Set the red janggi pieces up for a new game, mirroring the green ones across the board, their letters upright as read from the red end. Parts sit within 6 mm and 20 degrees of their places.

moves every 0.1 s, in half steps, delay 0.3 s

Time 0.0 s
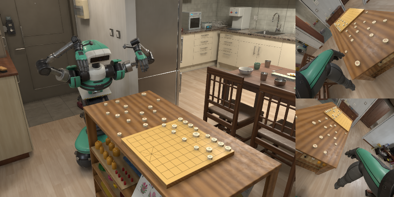C524 R384624672500600500547500412096t515488623i521606624m504606625r487607622l472604602e301623688 L481637714500600501453499588096t515512623i521394624m504394625r487393622l472396602e498637801

hold
R499494502 L499494502
R498482504e508496492 L498482504e503496493
R498470506498500499500e508486490 L498468506498500499500e502486490
R498458506e505472498 L498458506e500472496
R498452506e506466500 L498450506499500497500e497466492
R498448504500500500500e508464501 L499446502e496464490
R498456499e505464504 L500454500e494462493
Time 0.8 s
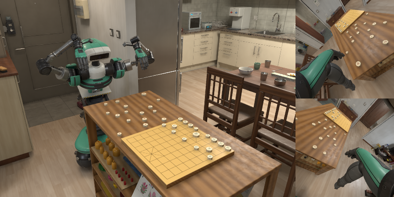C524 R384619673501600499547499412096t515488623i521606624m504606625r487607622l472604602e303622687 L481632715500600500453500588096t515512623i521394624m504394625r487393622l472396602e499636800

R501464498e500466504 L500464500e496466500
R500462500e500462506 L500460500e494464500
R499456502e499458508 L500456500e493460501
R499458502e499460508 L500458500e493460501
R500460500e499460508 L500460500e493462501
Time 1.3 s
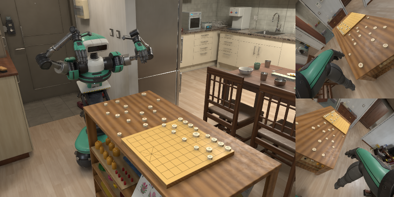C524 R383606674501600499547499412096t515488623i521606624m504606625r487607622l472604602e304612688 L481619715501600500453501588096t515512623i521394624m504394625r487393622l472396602e497626798

R501462498e499460508 L501462498e493462501
R501460498e499460508 L501460498e493462501
R501460498e501460509 L500458500e492462499
R500464500e501464507 L500462500e494468498
R500466500e501466507 L501466498e494470498
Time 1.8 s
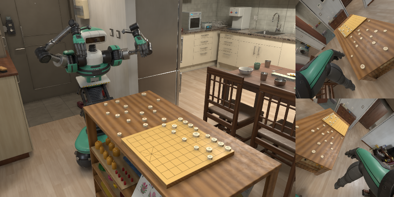C524 R383594674501600499547499412096t515488623i521606624m504606625r487607622l472604602e304600690 L481608715501600500453501588096t515512623i521394624m504394625r487393622l472396602e495615798

R501470498e500468506 L501470498e494472498
R501470498e502470505 L501468498e493472495
R501470498500500500500e503470503 L501468498e493474495
R501472498e500470504 L503472499502498501500e495476496
R501476498e498472504 L501478498e494478498
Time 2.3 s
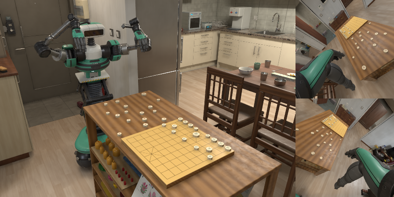C524 R384585673501600499547499412096t515488623i521606624m504606625r487607622l472604602e304591692 L481598715501600500453500588096t515512623i521394624m504394625r487393622l472396602e494606798

R501490498502500501500 L501490498e497498492
R501498498 Le499504493
hold
R501496498
L500496500
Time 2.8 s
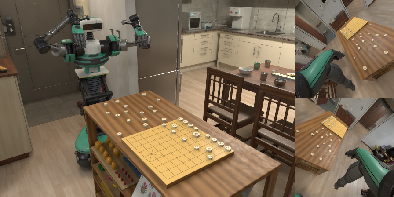C524 R384580673500600500547500412096t515488623i521606624m504606625r487607622l472604602e304583693 L481593714500600501453499588096t515512623i521394624m504394625r487393622l472396602e492600796

hold
B500499501
B501495503
B503489506
B504482510
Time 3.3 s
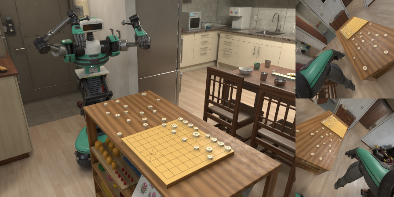C524 R384580672501600500547500412096t515488623i521606624m504606625r487607622l472604602e305584693 L481593714500600501453499588096t515512623i521394624m504394625r487393622l472396602e492601796

R494500493500500500500 B505476514
B507470518
B509464522
R498500499 B510459525
B511454527
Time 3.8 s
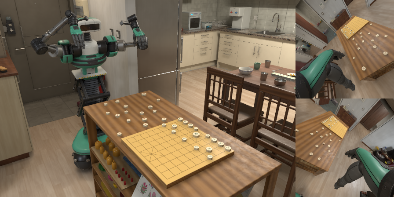C524 R382580667500600500550500414096t515488623i521606624m504606625r487607622l472604602e302584686 L477593712500600501449499586096t515512623i521394624m504394625r487393622l472396602e486601795

B512449530
B514445533
B515442535
B516438537
B516435539
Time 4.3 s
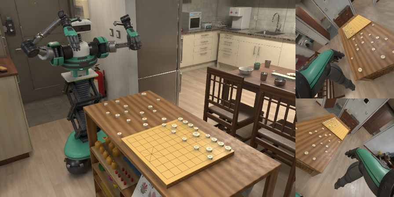C524 R376580652500600500559500419096t515488623i521606624m504606625r487607622l472604602e295584664 L467593707500600501441500581096t515512623i521394624m504394625r487393622l472396602e468601790

B517433540
B517431541
B518430542
B518430542
B518430542
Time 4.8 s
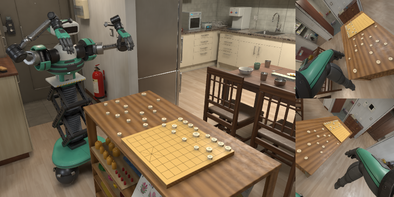C524 R371580629500600500570500429096t515488623i521606624m504606625r487607622l472604602e289584630 L452593697500600500430500571096t515512623i521394624m504394625r487393622l472396602e442601779

B518431541
B518432540
B517433540
B516436539
B515439536
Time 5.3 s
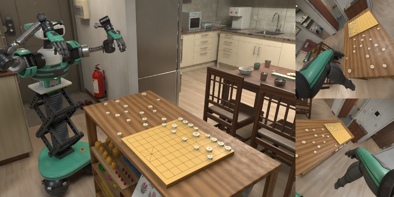C524 R369580604500600500581500441096t515488623i521606624m504606625r487607622l472604602e288584592 L439593684500600501419500559096t515512623i521394624m504394625r487393622l472396602e416601764

B514442534
B513446532
L501500503 B512451530
B511455527
B510460523
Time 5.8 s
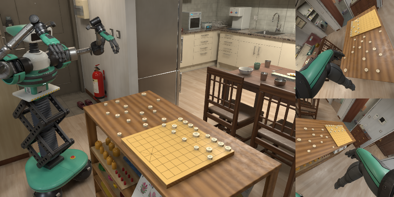C524 R371580582500600500588500453096t515488623i521606624m504606625r487607622l472604602e293584558 L429593670500600501412500547096t515512623i521394624m504394625r487393622l472396602e394601746

B508466520
B507472517
B505478513
B504484510
B502490506
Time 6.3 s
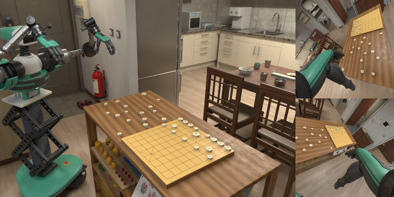C524 R374580567500600500592500461096t515488623i521606624m504606625r487607622l472604602e299584535 L423593661500600501408499539096t515512623i521394624m504394625r487393622l472396602e381601733

hold
hold
hold
hold
hold
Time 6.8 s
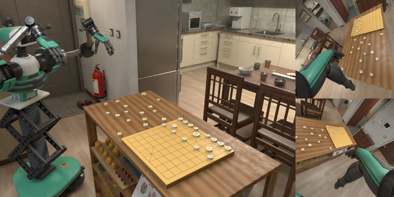C524 R375580563500600500593500463096t515488623i521606624m504606625r487607622l472604602e301584528 L422593658500600501407499536096t515512623i521394624m504394625r487393622l472396602e377601728

hold
Lm500502500
Li498500500m500519499r500511501l500502501
Li496500500m500544485r500542494l502524507
Li495500500m501554462r502563467l506554496
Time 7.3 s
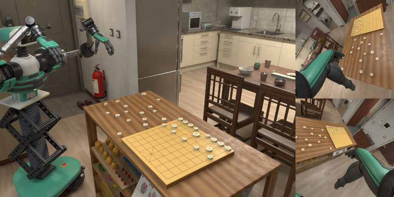C524 R375580564500600500593500463096t515488623i521606624m504606625r487607622l472604602e301584528 L422593659500600501407499536096t515512623i521394624m504394625r487393622l472396602e377601728

Lm502540457r503550448l507560468
Li498500500m502517470l505537455
Lm501504488l501510466
Lm500501494l500500486
Li500501500m500500495r500499495l500499494
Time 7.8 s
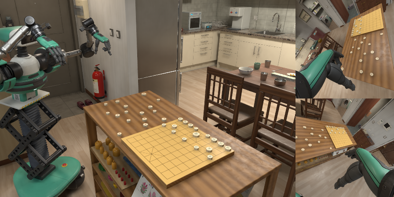C524 R375580564500600500593500463096t515488623i521606624m504606625r487607622l472604602e301584528 L422593659500600501407499536072t515512623i516396624m505455585r490460580l478459585e377601728

L498508499t500494501i500506501
L498522499t500489501i500511501
L497546497500498500500t500488501i500514501
L496572494t500487500i500514500
L494592493500496500500t500488500i500513500
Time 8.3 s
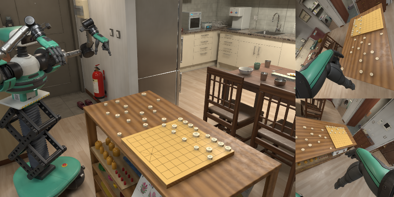C524 R375580564500600500593500463096t515488623i521606624m504606625r487607622l472604602e301584528 L422594659500600501407499536066t515509624i515399625m506456574r490460567l479461560e377601728

L494602493t500487500i500513500
L495606491500496500500t500488500i500506500
L493606491500496500500t500496500i500505500
L493606491500496500500t500498500e478524526
L493608491t500498500e479522524
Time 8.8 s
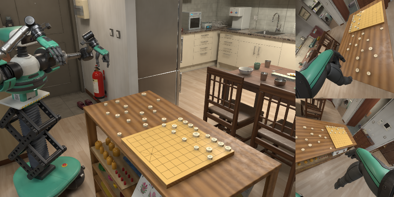C524 R375580564500600500593500463096t515488623i521606624m504606625r487607622l472604602e301584528 L421617657500600501406500534034t515488624i515421625m506456574r490460566l479461560e373610735

L495608491498496499500t500501500i499500500e482524518
L494608493t500491499i500510499m500500499r500500499l500500499
L494608493500496500500t500498500i500501500m500500501r499500500
L495608491499496502500t500491499i501508499m500500499r500500499
L495596491t500502500i500496500m500500501r500500501
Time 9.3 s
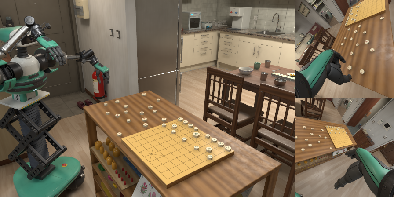C524 R375580564500600500593500463096t515488623i521606624m504606625r487607622l472604602e301584528 L419647655500600500405500530029t515484624i515424625m506457574r490460566l479461560e368618742

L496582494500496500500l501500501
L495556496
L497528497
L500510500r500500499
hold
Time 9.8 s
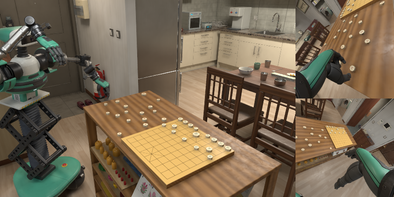C524 R375580564500600500593500463096t515488623i521606624m504606625r487607622l472604602e301584528 L417673653499600501404499527024t515481624i515426625m506457574r490460566l479461560e366625742

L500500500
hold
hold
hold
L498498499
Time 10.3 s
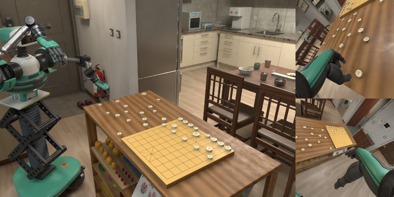C524 R375580564500600500593500463096t515488623i521606624m504606625r487607622l472604602e301584528 L417676653500600500404500527026t515482624i515425625m506457574r490460566l479461560e366627742

L486498496498502499500
L471498492498506499500
L454498485501510498500
L447500482502512501500
L460502488500508500500
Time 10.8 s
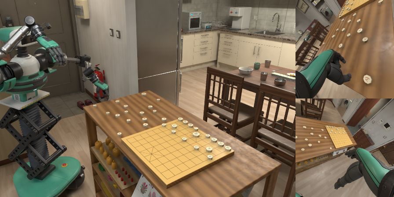C524 R375580564500600500593500463096t515488623i521606624m504606625r487607622l472604602e301584528 L415676652500600500404500528026t515482624i515425625m506457574r490460566l479461560e365627742

L479502493500504500500
hold
L498500499
hold
hold
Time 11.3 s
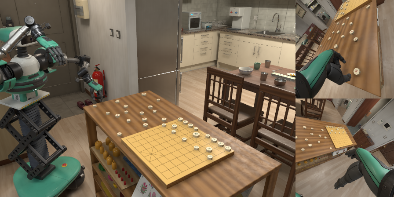C524 R375580564500600500593500463096t515488623i521606624m504606625r487607622l472604602e301584528 L406676649501600500406501535026t515482624i515425625m506457574r490460566l479461560e364627743

L490498498
L479498493
L470500490500502500500
L463500489e502500494
L471500492e503496497
L484500496
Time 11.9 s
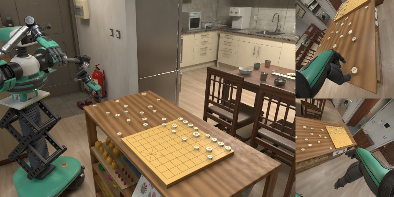C524 R375580564500600500593500463096t515488623i521606624m504606625r487607622l472604602e301584528 L403675648500600500406500535026t515482624i515425625m506457574r490460566l479461560e364627743

hold
hold
hold
hold
hold
L503504499500502500500
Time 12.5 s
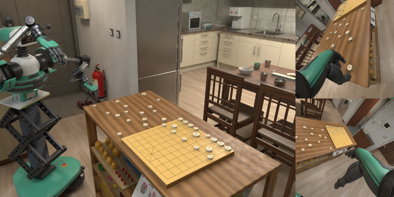C524 R375580564500600500593500463096t515488623i521606624m504606625r487607622l472604602e301584528 L398676647500600500407500536026t515482624i515425625m506457574r490460566l479461560e365627742

L505508498
L505510498
L505508498
L505508498500502500500
L503510499
L503510499
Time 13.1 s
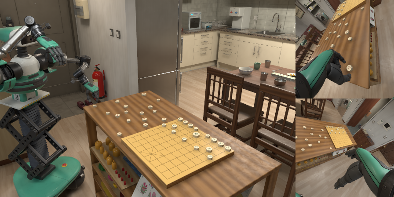C524 R375580564500600500593500463096t515488623i521606624m504606625r487607622l472604602e301584528 L399677646500600500407500536026t515482624i515425625m506457574r490460566l479461560e365628742

L502510501
L502510501
L502510501
L501510498
L500510500
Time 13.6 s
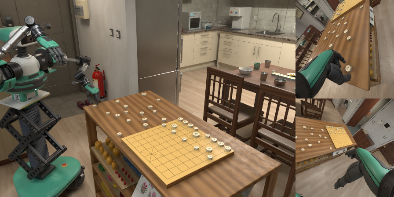C524 R375580564500600500593500463096t515488623i521606624m504606625r487607622l472604602e301584528 L399680646500600500407500537026t515482624i515425625m506457574r490460566l479461560e365629741

L500510500
L500510500
L500512500
L500512500
L500510500
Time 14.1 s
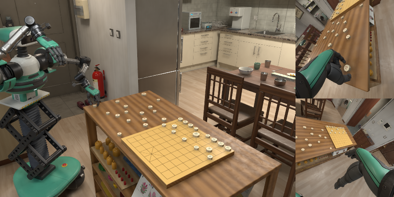C524 R375580564500600500593500463096t515488623i521606624m504606625r487607622l472604602e301584528 L400683646500600500407500537026t515482624i515425625m506457574r490460566l479461560e365630741

L500500500
hold
Lt500500501
hold
hold
hold
